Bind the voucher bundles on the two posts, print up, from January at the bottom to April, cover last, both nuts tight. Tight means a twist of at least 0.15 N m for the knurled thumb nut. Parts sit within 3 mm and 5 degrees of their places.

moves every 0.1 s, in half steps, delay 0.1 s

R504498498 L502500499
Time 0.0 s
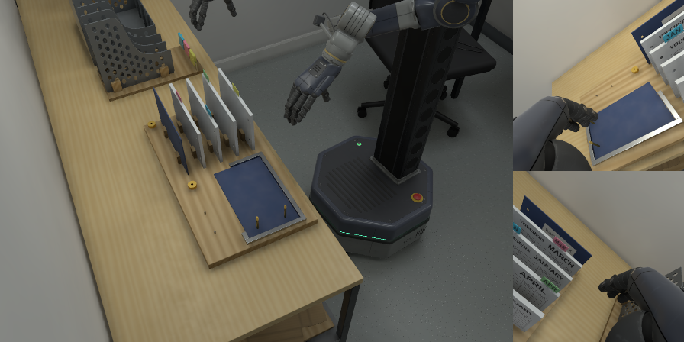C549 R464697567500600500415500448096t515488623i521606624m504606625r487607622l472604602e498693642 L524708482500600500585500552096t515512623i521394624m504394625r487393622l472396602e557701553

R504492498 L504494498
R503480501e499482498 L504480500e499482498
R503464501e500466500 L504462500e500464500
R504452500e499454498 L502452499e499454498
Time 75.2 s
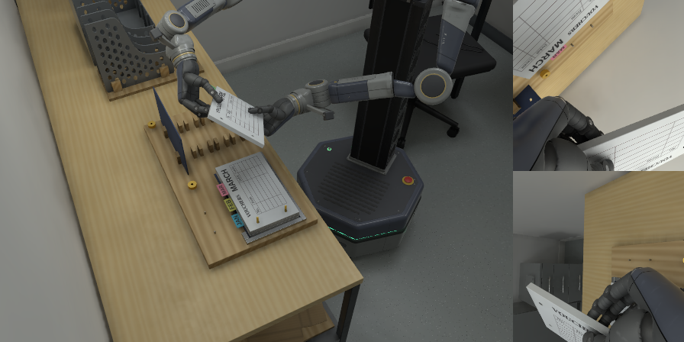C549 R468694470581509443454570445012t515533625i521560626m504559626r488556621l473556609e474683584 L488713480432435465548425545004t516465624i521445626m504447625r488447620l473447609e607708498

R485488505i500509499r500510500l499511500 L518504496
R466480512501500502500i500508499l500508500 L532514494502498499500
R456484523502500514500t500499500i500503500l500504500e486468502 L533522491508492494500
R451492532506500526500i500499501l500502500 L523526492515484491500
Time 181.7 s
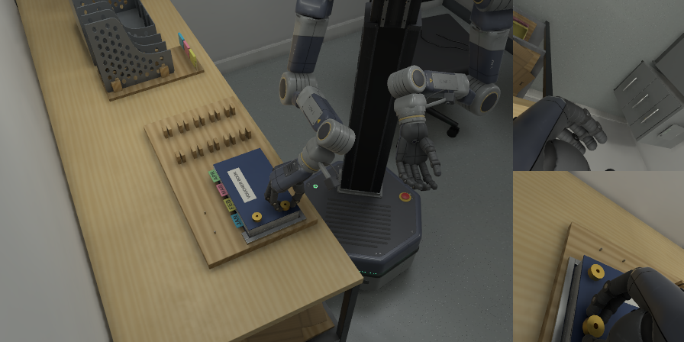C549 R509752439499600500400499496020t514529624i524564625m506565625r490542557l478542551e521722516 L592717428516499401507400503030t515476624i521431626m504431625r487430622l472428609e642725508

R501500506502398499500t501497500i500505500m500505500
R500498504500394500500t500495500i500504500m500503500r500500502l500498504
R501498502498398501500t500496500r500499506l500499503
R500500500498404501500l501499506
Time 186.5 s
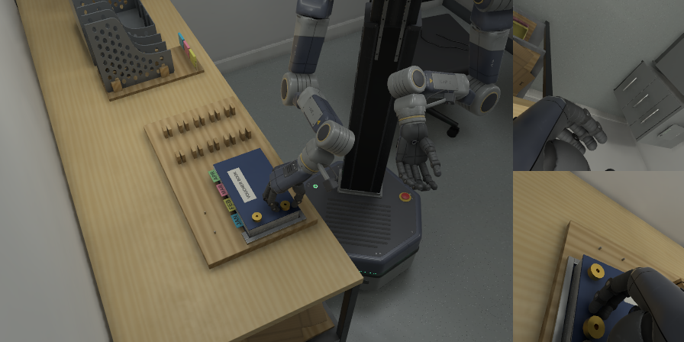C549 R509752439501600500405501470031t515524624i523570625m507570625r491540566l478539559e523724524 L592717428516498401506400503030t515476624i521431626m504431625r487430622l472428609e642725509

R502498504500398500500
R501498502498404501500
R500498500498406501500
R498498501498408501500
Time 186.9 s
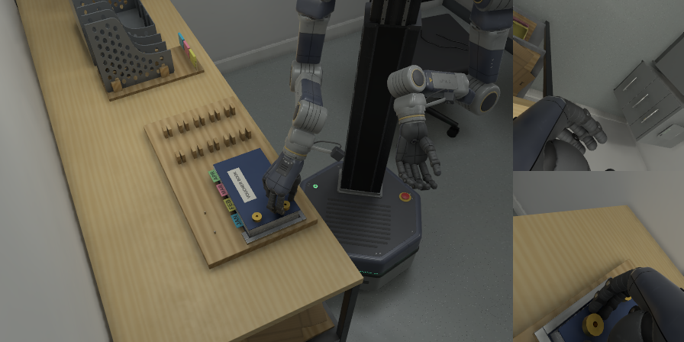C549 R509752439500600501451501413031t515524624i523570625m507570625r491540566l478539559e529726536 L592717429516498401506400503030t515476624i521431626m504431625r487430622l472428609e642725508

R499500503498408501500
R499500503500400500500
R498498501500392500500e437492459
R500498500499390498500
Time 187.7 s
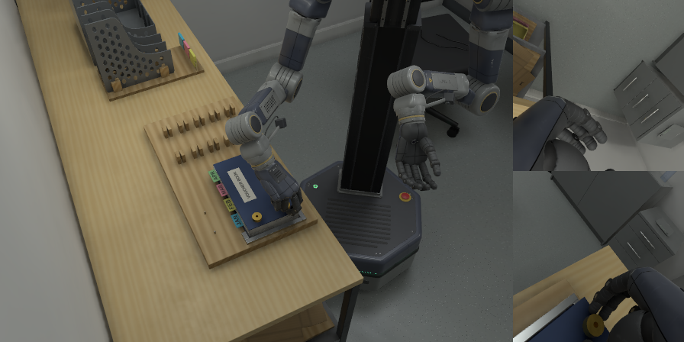C549 R508752439500600500586500450025t515527624i523567625m506567625r491540566l478539559e505718517 L592717429516498401506400503030t515476624i521431626m504431625r487430622l472428609e642725508

R501498502502396499500t500504500i500501500m500495500
R501498502502464499500t501502500i500499500m500499500
R501498502500552500500t501506498i500497499m500498498r499500498l501500499
R501498506498600501500t501511496i499494498m500496497r500500497l501500497
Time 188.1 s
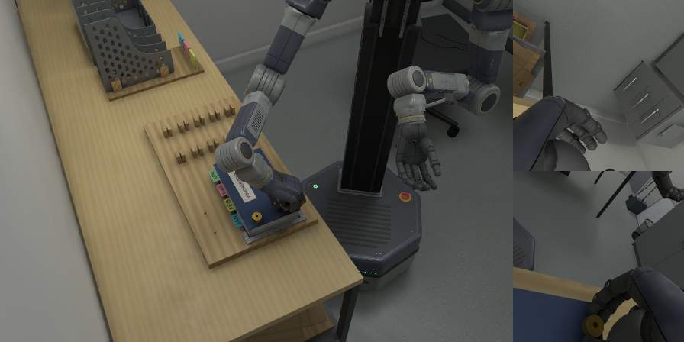C549 R509752439500600501600500492021t515530624i524566625m507565626r491540565l478539559e501714511 L592718428516499401506400503030t515476624i521431626m504431625r487430622l472428609e642725508

R501498506498610501500t502512496i499494498m499494497r500500497
R502498504500612500500i499493499m499493498r500500497l501500497
R503498501500612500500r500500497
R503498501500612500500i499493498r500500497l500501498
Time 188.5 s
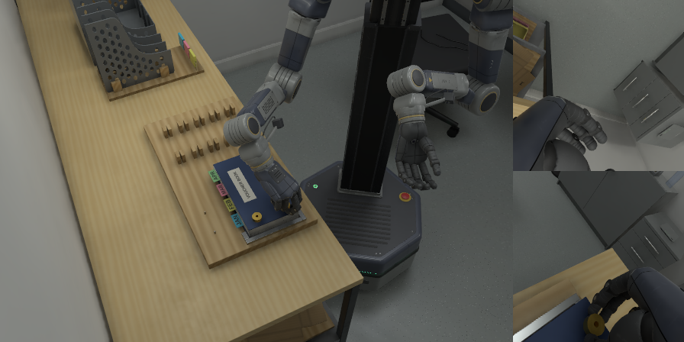C549 R508752439500600501562500422018t514532623i524565625m506564624r490540562l479539556e518724527 L592717429516498401506400503030t515476624i521431626m504431625r487430622l472428609e642725508

R504498503499612503500r500500497l500500498
R504498503499606503500
R503496501499598503500t503511497m500496498r500501498l500501498
R503496501500594500500
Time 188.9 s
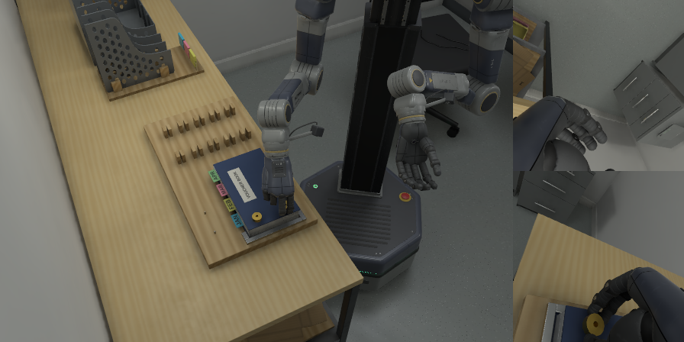C549 R509752439500600501487501401017t514532623i524565625m506563624r491540559l479539553e530726536 L592717429516498401507400503030t515476624i521431626m504431625r487430622l472428609e642725508

R503498501498592501500
R502498499499594503500i499493498r499501499l500501499
R502496499501598502500e458492442
R502498499500604500500t502509498i499494499m500497500
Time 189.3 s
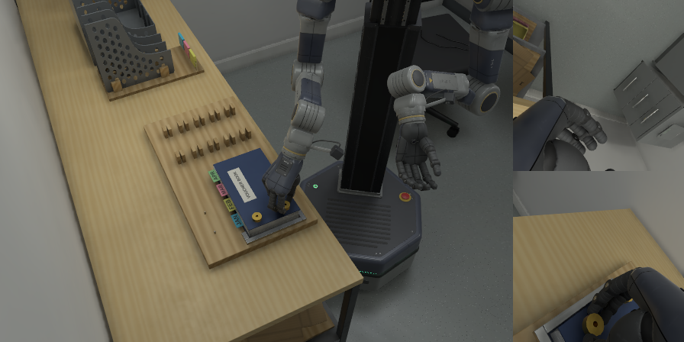C549 R509752439500600500426501433017t515532623i524565625m506563624r490541557l478541552e525725530 L592717429516498401507400503030t515476624i521431626m504431625r487430622l472428609e642725508

R499498498500608500500t501503500i500498500m500499500
R500496500500600500500t500499500i500501500m500501500r501499501l500499501
R500498500500528500500t500499500i500503500m500503500
R500498500500444500500t501498500i500504500m500504500
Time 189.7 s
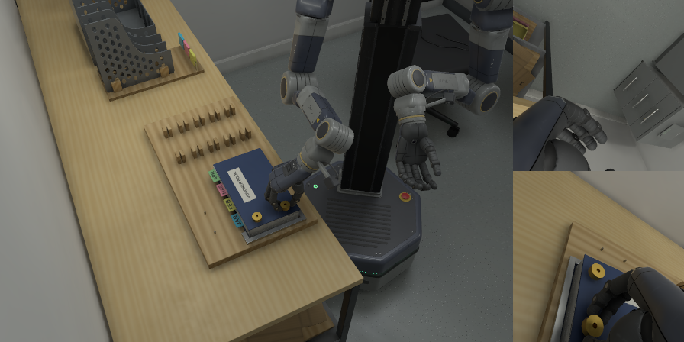C549 R509752439500600500400500497020t514529624i524565625m506564624r490541557l478541552e521722516 L592717428516498401507400503030t515476624i521431626m504431625r487430622l472428609e642725509

R498500505502402499500
R501498506500394500500t501499499i500501500
R502498504500396500500
R500500500498402501500t500498500m500501500r500500502l501500502
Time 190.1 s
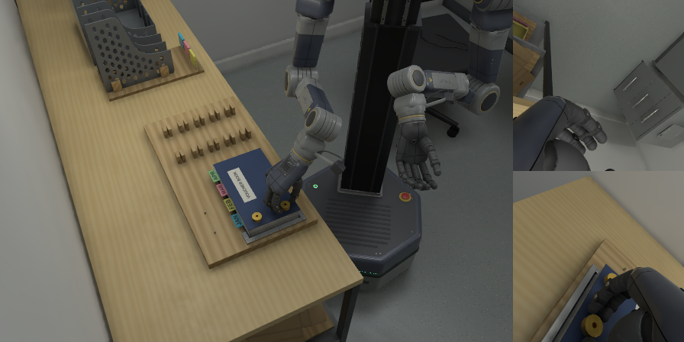C549 R509752440500600501425501433025t515527624i524568625m506567625r491540558l478540553e527726533 L592717429516498401506400503030t515476624i521431626m504431625r487430622l472428609e642725509

R499500498497406499500i500501500m500502500r499500504l500500502
R500498500497408499500t500497501m501502501r499499504l501498503
R499498503500406500500l501498503
R499498503500400500500i500501500r500500502l501499503
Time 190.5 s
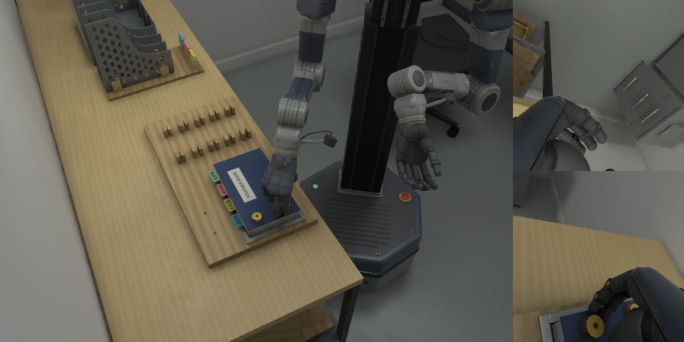C549 R509752439500600500487500401029t515525624i524569625m506569625r490540562l479539555e528726535 L592717429516498401506400503030t515476624i521431626m504431625r487430622l472428609e642725509

R498498501500392500500m500501500r500500502e432490459
R498500501499388498500r500500502l500500502
R499500503499388498500r500500502
R501498502500388500500
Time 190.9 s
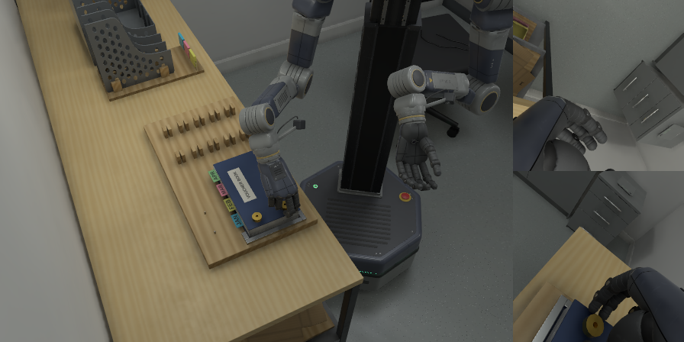C549 R508752439500600500562500422031t515524624i524570625m506570625r490539564l479539558e512722524 L592717429516498401506400503030t515476624i521431626m504431625r487430622l472428609e642725509

R503498501500388500500t500505500i500496500m500496500r500501501l500501501
R502498499500390500500m500495500
R500498500500398500500t500505500i500496500m500495500
R501496502500436500500t500505500i500496500m500495500
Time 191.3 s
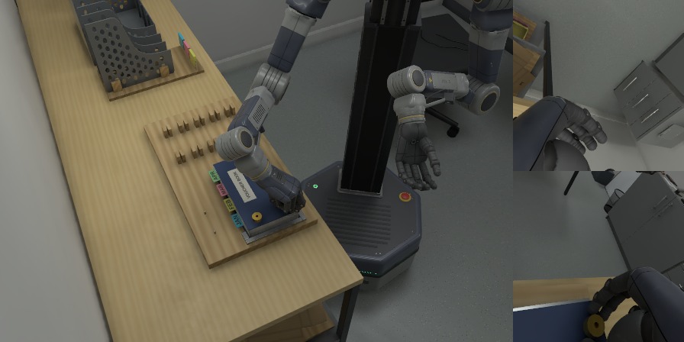C549 R509752439500600500600500493023t515528624i524566625m506566625r490540566l479539559e498711507 L592717429516498401506400503030t515476624i521431626m504431625r487430622l472428609e642725509

R502496504500478500500t500500499i499500500m500499500
Rt501504499i499498500m500498499r500500499l500500499
R500498504500500500500t501508498i499497499m500496498r500500497l500500497
Rt501509498i500496499l501500497
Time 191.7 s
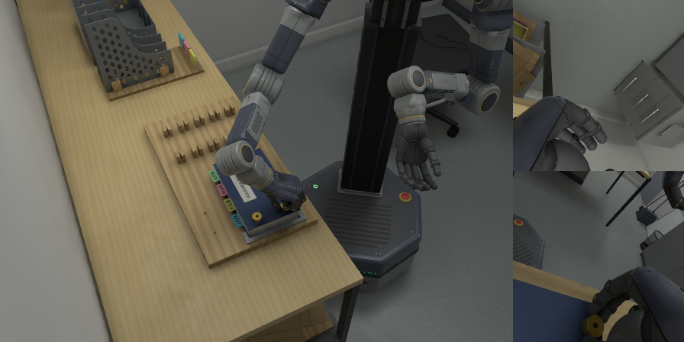C549 R509752439500600500599500512020t515530624i523565626m506565626r490540565l479539559e497709505 L592717429516498401506400503030t515476624i521431626m504431625r487430622l472428609e642725509

R501500502500508500500t501510497i500495498m500494497r500500497
R501500502500546500500t501511497i500495498m500493497r500500497l501501498
R501500502500588500500t501509498i499496499m500495498l500500498
R502498504501608502500t501506498i499497499r500500497l500500498e551554580
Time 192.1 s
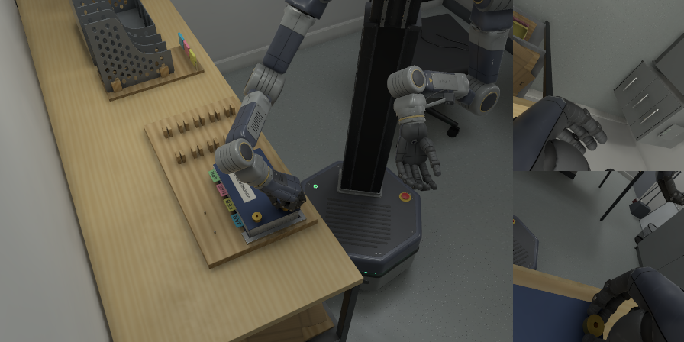C549 R509752439500600500599500488018t515532624i524564625m506564625r490540561l479540555e501714513 L592717428516498401506400503030t515476624i521431626m504431625r487430622l472428609e642725509

R502498504501610502500t501507498l500500498
R501500502500610500500t502508498i499496499r500501497l500501498
R501500502498612501500t502510497i499495499m500493498l500501498
R501498502498612501500r500501498l500501498
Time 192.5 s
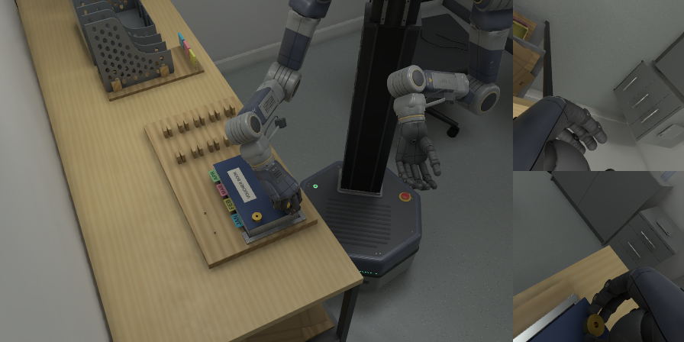C549 R509752439500600501558500419018t515532624i524565625m506565625r490541558l479540553e518724529 L592717429516498401506400503030t515476624i521431626m504431625r487430622l472428609e642725508

R501498502500610500500t501511497i499493499m499493498r500501498
R501500502501602502500m499493497l500501499
R501500502501596502500r499501499
R500500500500592500500
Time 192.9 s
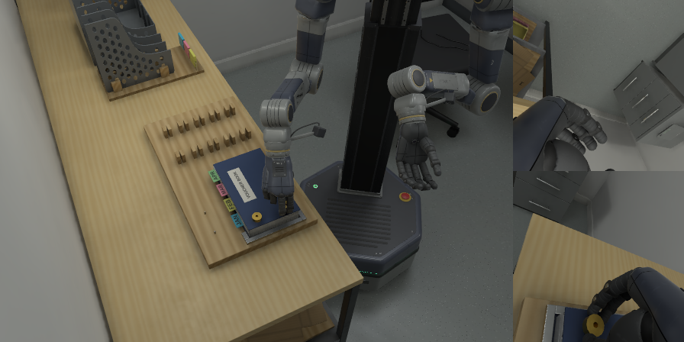C549 R509752439500600500483500401017t515531624i524564625m506564625r490542556l478542551e529726537 L592717429516498401507400503030t515476624i521431626m504431625r487430622l472428609e642725508

R500500500500592500500
R499500503501596502500
R499500503501604502500
R498500501500610500500t501508498i499496499m500496499
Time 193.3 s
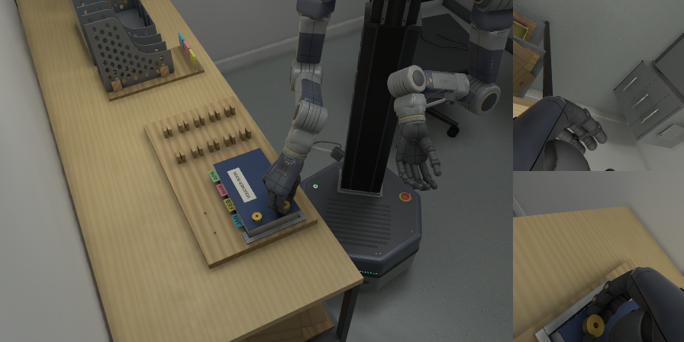C549 R509752439500600500423501436017t515531624i524564625m506563625r490542556l478542551e525725529 L592717429516498401507400503030t515476624i521431626m504431625r487430622l472428609e642725508

R498498501500612500500t500502500i500499500m500499500
R498498501501584502500t500499500i500501500m500501500
R499498503500500500500t500498500i500503500m500503500
R499500503501424497500t501497500i500504500m500504500
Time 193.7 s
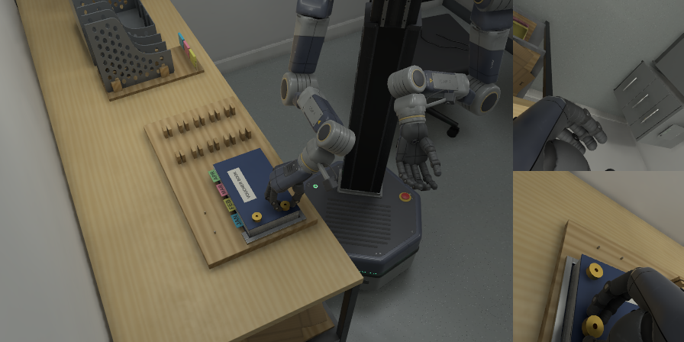C549 R509752439499600500400499495020t514529624i524564625m506564625r490542556l478542551e522722517 L592717428516499401507400503030t515476624i521431626m504431625r487430622l472428609e642725508

R500500504501394497500t501497500i500505500m500504500
R502498504500392500500i500503500
R501498502498398501500i500502500m500502500r500498502l500499501
R500498500497404499500t500499500r500498506l500500503
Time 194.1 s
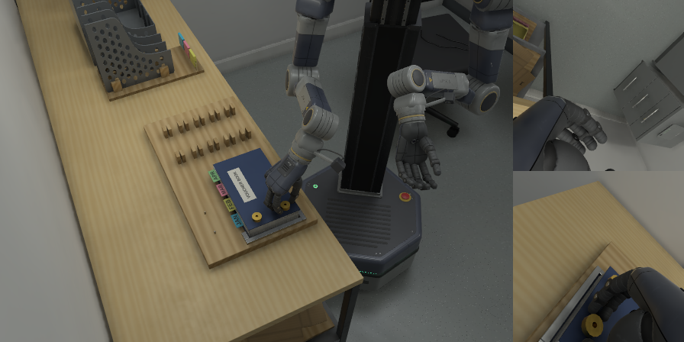C549 R509752440500600502430501428028t515526624i524569625m506568625r490542556l478542551e528726534 L592717429516498401506400503030t515476624i521431626m504431625r487430622l472428609e642725509

R498498501497406499500t500499500r500499505l500499504
R498498501497406499500t500499500r500500503l501498506
R498498501497404499500t500499500m500501500r500500502
R498498501498396501500r500500502
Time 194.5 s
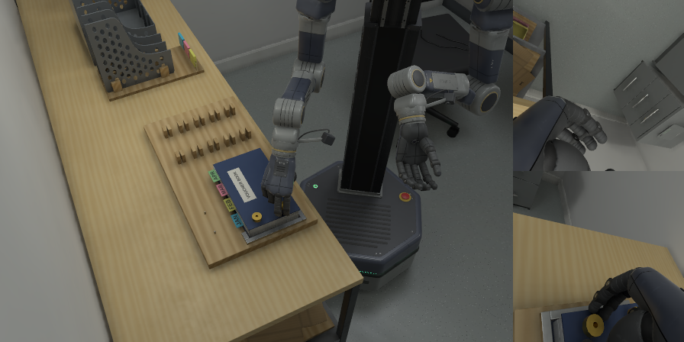C549 R509752439500600501494501400030t515525624i524570626m506569625r490540561l478540557e527726534 L592717429516498401506400503030t515476624i521431626m504431625r487430622l472428609e642725508

R498498501500390500500r500500502l500500502
R500498500499388498500r500500502
R501498502499388498500t500505500i500495500m500496500r500500503
R501498502500390500500l501500501
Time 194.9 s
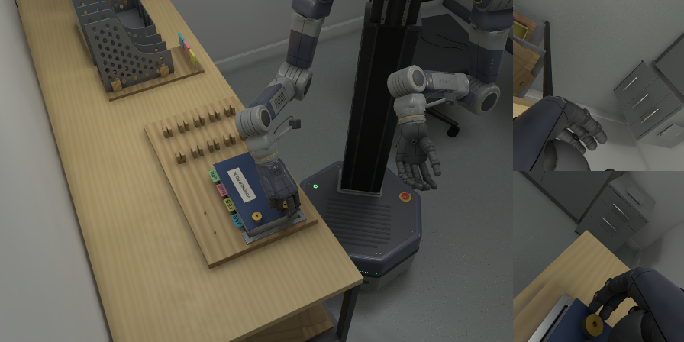C549 R508752439500600500568500427030t515524624i524570626m506570625r490540564l478539559e512721522 L592717429516498401506400503030t515476624i521431626m504431625r487430622l472428609e642725508

R503498501500390500500i500494500m500496500
R503498501500388500500t500504500i500499500m500496500
R500498500500430500500t500499500i500498499m501500500e458458449
R501498502500518500500t501504499i499496499m500499499r500500499l500500499
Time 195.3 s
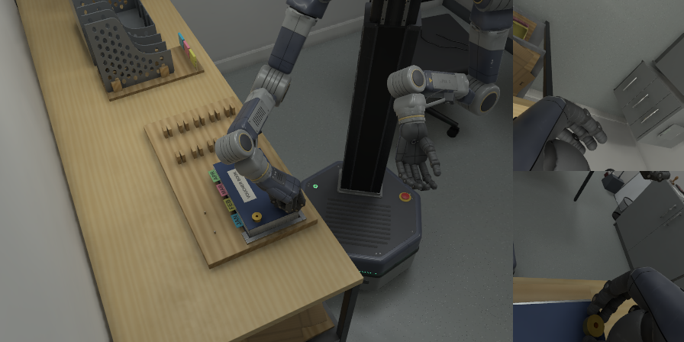C549 R509752439500600500600500499021t515530624i524565626m506565625r490540566l479539560e499711507 L592717429516498401506400503030t515476624i521431626m504431625r487430622l472428609e642725509

R500498504500586500500t501509497i499493498m500497498r500500497l500500497
R500498504500610500500
R502498504500612500500t501509497m500496498r500500497l501500497
R501498502498612501500t502510497i499493498m500495498r500500497
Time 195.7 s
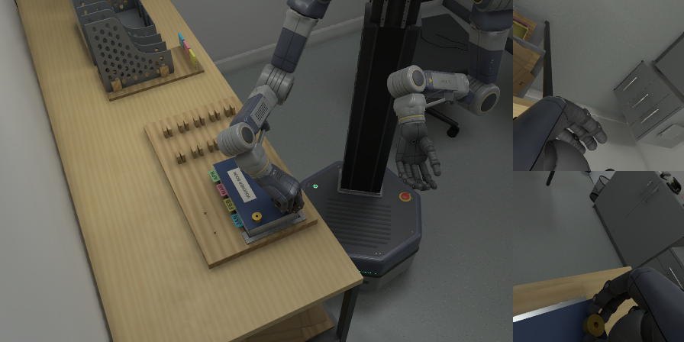C549 R509752439500600501582500442018t514531623i524564625m506565624r490540563l479539557e511721522 L592717429516498401506400503030t515476624i521431626m504431625r487430622l472428609e642725508

R501498502499612503500l501501498
R501498502501610502500m500495499r500500497l500500498
R501498502500606500500l500500498
R501496502498600501500r500501497l500500498
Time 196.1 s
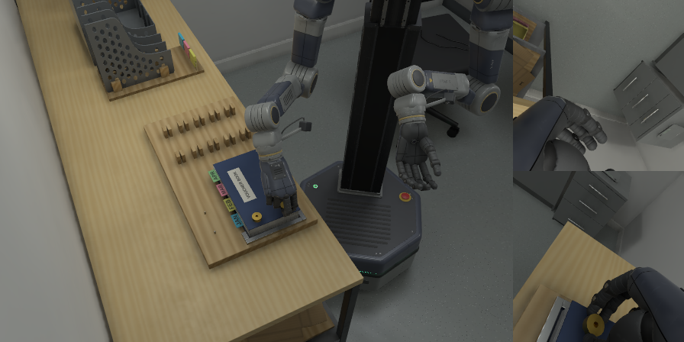C549 R509752439500600501513501401018t515531623i524564625m506564624r490540560l479540555e528726534 L592717429516498401507400503030t515476624i521431626m504431625r487430622l472428609e642725508

R501498502500594500500
R501498502500592500500i498493498r500501498l500501498
R500498500501594502500
R500498500501598502500
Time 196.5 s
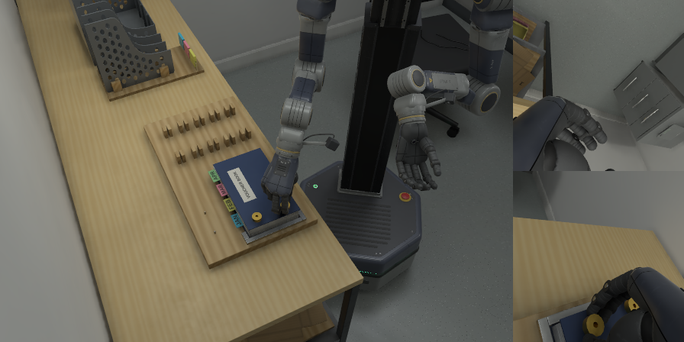C549 R509752439501600500445501416018t515531623i524564625m506564625r490541557l478540552e528726535 L592717429516498401506400503030t515476624i521431626m504431625r487430622l472428609e642725508

R500498500501602502500t501511497r500501499l500501499
R498498501500606500500t501505499i499496499m500498499e461482408
R498496501500610500500t500501500i501500500m500501500r500500501l500500501
R498496501500588500500t500499500i500502500m500502500r500499501l500499501
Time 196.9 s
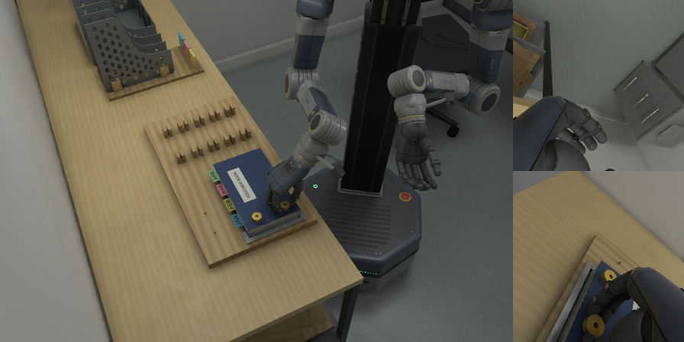C549 R509752439500600500402500478019t515530624i524564625m506564624r490542556l478542551e522722517 L592717429516498401507400503030t515476624i521431626m504431625r487430622l472428609e642725508

R501496502500544500500t500498499i500504500m500503500
Rt501498499i500504500m500504500
Ri500503500m500503500
Rt500498500i500502500r500500501
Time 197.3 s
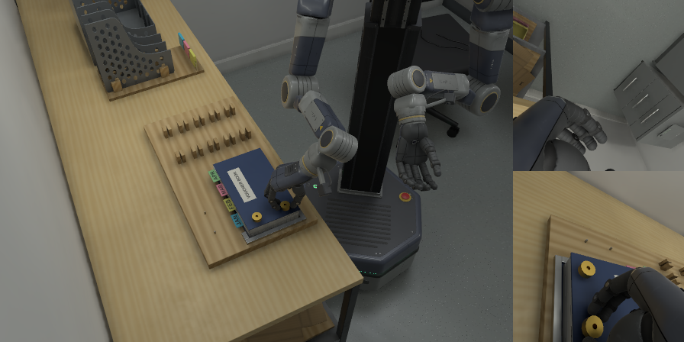C549 R509752439500600500400500508026t515527623i524568625m506568625r490541557l478541552e522721511 L592717429516498401507400503030t515476624i521431626m504431625r487430622l472428609e642725509

Rt500498501r500499503l501499502
R500500500500492500500t500498501r500499506l501498503
R501500502500454500500t500498501m500501501l501499505
R500502504500412500500
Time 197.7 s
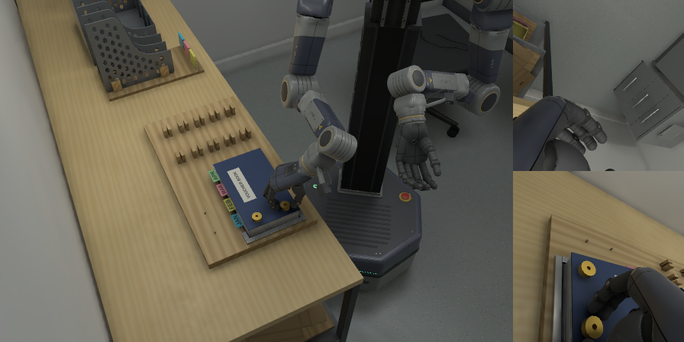C549 R509752439500600500400500501029t515525624i524569625m506569625r490540562l479539555e522722515 L592717428516498401507400503030t515476624i521431626m504431625r487430622l472428609e642725508

R500500504500394500500r500500502l500500503
R502498504500394500500r500500502
R501498502498400501500l500500502
R500500500497404499500r500501501
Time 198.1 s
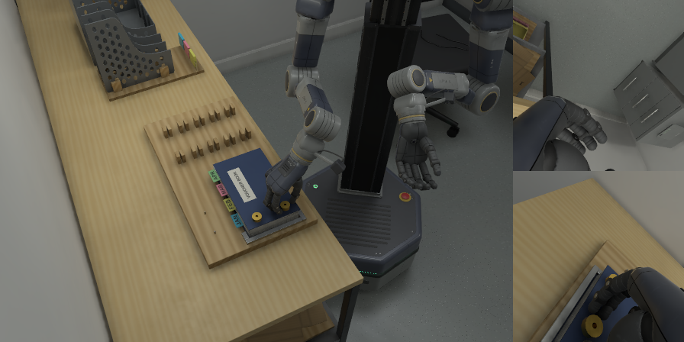C549 R509752439500600501427501432031t514524624i524569625m506570626r490540565l479539558e527726533 L592717429516498401506400503030t515476624i521431626m504431625r487430622l472428609e642725508

R498500501497406499500
R498498501498408501500
R499498503500406500500
R499500503500398500500
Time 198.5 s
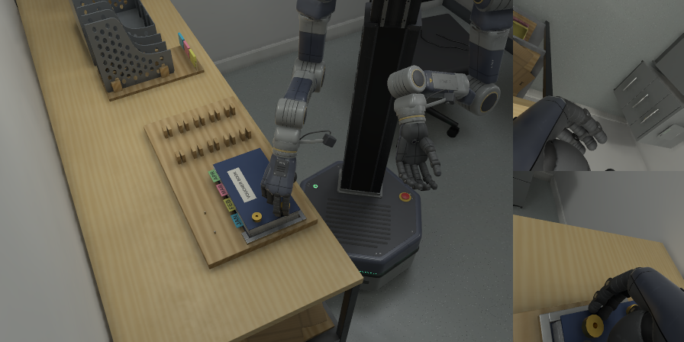C549 R509752439500600501488501401031t514524624i524569625m506570626r490540566l479539560e528726535 L592717429516498401506400503030t515476624i521431626m504431625r487430622l472428609e642725508

R500498500498392501500e433488456
R500498500499390498500
R498500501499388498500t501505500i500495500m500494500
R501498502500388500500
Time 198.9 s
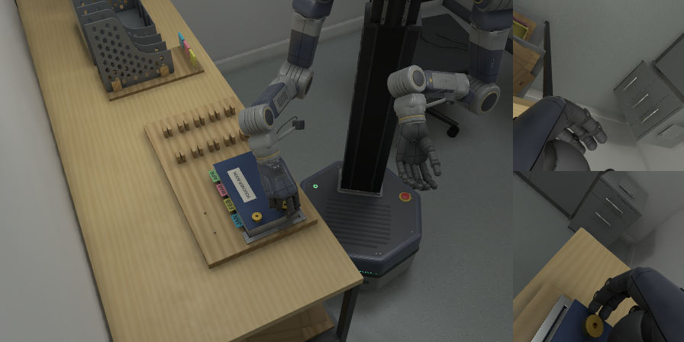C549 R508752439500600500563500423030t515524624i524569625m506570626r490540566l479539560e512722524 L592717429516498401506400503030t515476624i521431626m504431625r487430622l472428609e642725509

R501498502500388500500t500505500i500495500m500494500
R503498501502388499500t500504500i499500500m500499500
R501498502500410500500t500504499i499497499m500497499l500500499
R501498502500492500500t501508497i499495498m500495497r500500497l501500497
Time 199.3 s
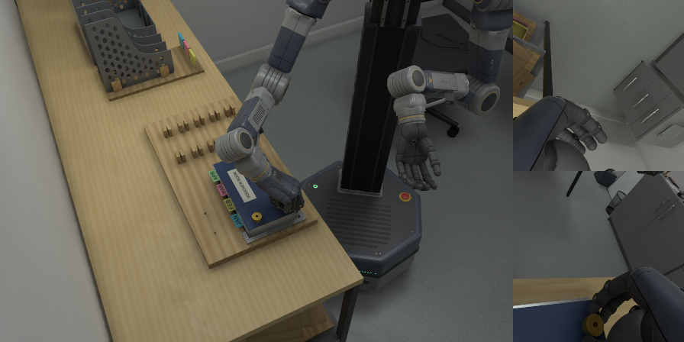C549 R508752439500600500600500494021t515530625i524566626m506564626r490540566l479539560e499711508 L592717429516498401506400503030t515476624i521431626m504431625r487430622l472428609e642725509

R502498504500570500500t501512496i499492498m500493497
R501498506500606500500r500500497l501501497
R500498504500612500500t501507498i499496499m500496498r500500497l501500497
R501498502500612500500t502508498i499495499m500494498l500500498
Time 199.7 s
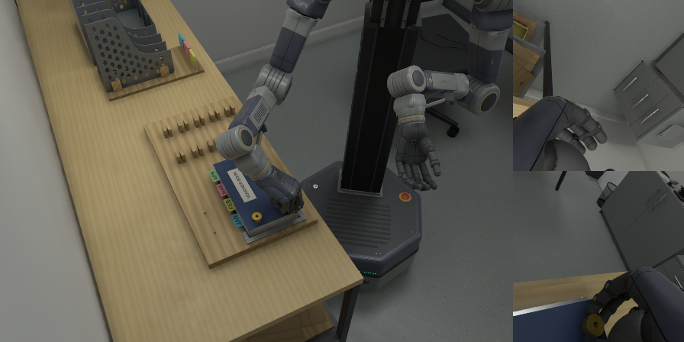C549 R509753439500600500585500448018t514532623i524564625m506564625r491540562l479540556e510721521 L592717429516498401506400503030t515476624i521431626m504431625r487430622l472428609e642725509

R501498502499612503500t503510498r499500497l500500498
R503498501499612503500t503511497i499493498m499493498r499500497l500500498
R503498501500610500500l500501498
R501498502500602500500r500501498l500501498
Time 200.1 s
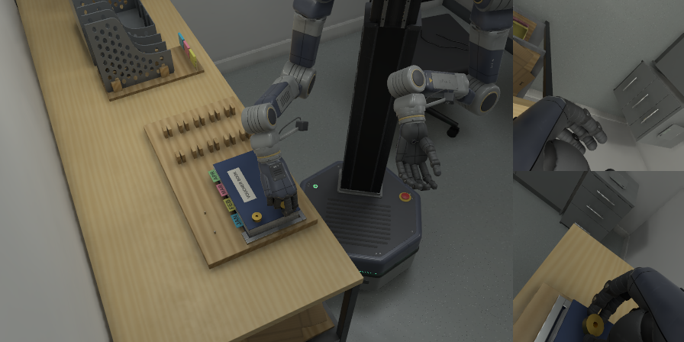C549 R509753439500600501518501402017t515531624i524564625m506563625r490540559l479540553e527726534 L592717429516498401506400503030t515476624i521431626m504431625r487430622l472428609e642725508

R501498502499594503500
R503498501499592503500
R501498502500594500500m500495498r500501499l500501499
R500498500500596500500
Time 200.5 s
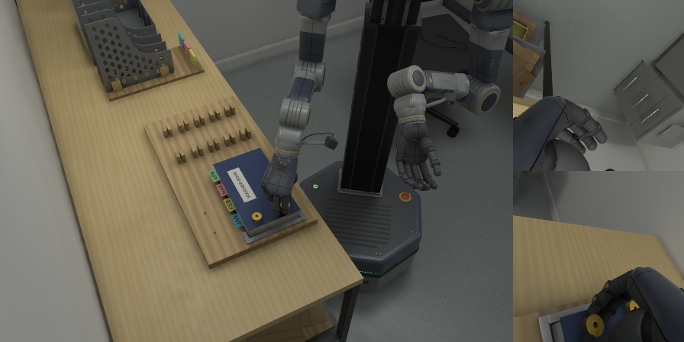C549 R509753439500600500449500414017t515531624i524564625m506562625r490541557l479541552e529726535 L592717429516498401506400503030t515476624i521431626m504431625r487430622l472428609e642725508

R500498500501604502500
R500498500501610502500t501507498i500497499m500497499
R500498500500612500500t500501500i500499500m500499500
R500496500500596500500t501499500i500502500m500501500
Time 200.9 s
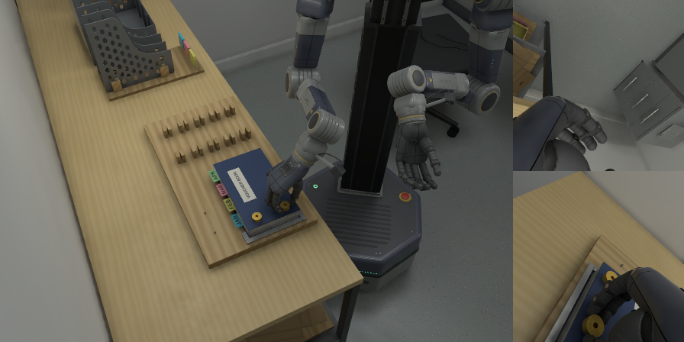C549 R509753439500600500403500474018t514530624i524564625m506563625r490542557l478541551e523723518 L592717429516498401507400503030t515476624i521431626m504431625r487430622l472428609e642725508

R500496500500552500500t502498500i500503500m500503500
R501498502502516499500t502497500i500505500m500503500
R500498504t501497500m500503500
Rm500504500r500499502l500499501
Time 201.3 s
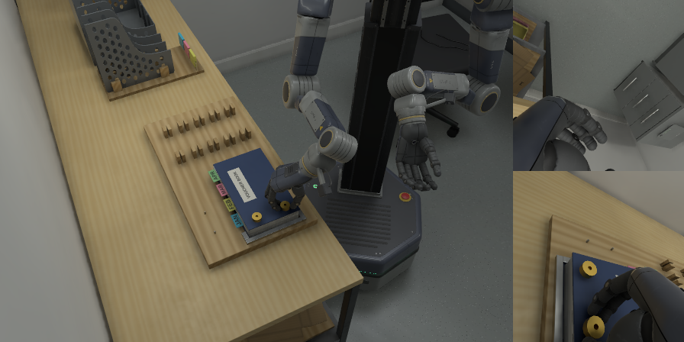C549 R509752439500600500400500508025t515527624i524568625m506566626r490542557l478541551e523721512 L592717429516498401507400503030t515476624i521431626m504431625r487430622l472428609e642725509

R499500503500482500500t500498500r500498503l501498503
R498500501500440500500r500499506l501498506
R499500503500406500500i500501500r500500504l500500504
R501498506500394500500t500499500r500500503l500500502
